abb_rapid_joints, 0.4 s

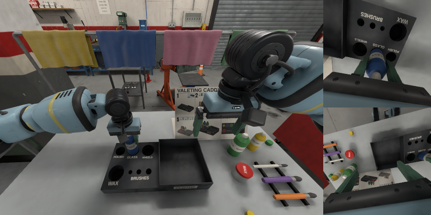R joints 114 40 -61 120 -76 115 -97, 395 -176 1085, 0 0 -100, 0 100 0, 110. L joints 114 32 -89 105 88 -90 73, 479 117 932, 1 0 -100, 0 100 0, 47. Torso joints 415. Base. Camera 196 -5 1335, 79 -4 -62, -5 -100 0
T_ROB_R: MoveAbsJ [114.5,40.0,-60.6,120.3,-75.6,114.9,-96.7], vmax, fine, tool0;
T_ROB_R: g_MoveTo 110.0;
T_ROB_L: MoveAbsJ [113.9,31.9,-89.0,105.1,88.1,-90.2,73.1], vmax, fine, tool0;
T_ROB_L: g_MoveTo 47.1;
Set_torso [415.3];
Set_base [0.0,0.0,0.0];

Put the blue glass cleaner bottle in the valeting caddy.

T_ROB_L: MoveAbsJ [113.4,31.8,-89.2,105.0,87.6,-89.9,73.1], vmax, fine, tool0;
T_ROB_L: g_MoveTo 42.6;
Set_base [-0.2,-0.1,0.0];
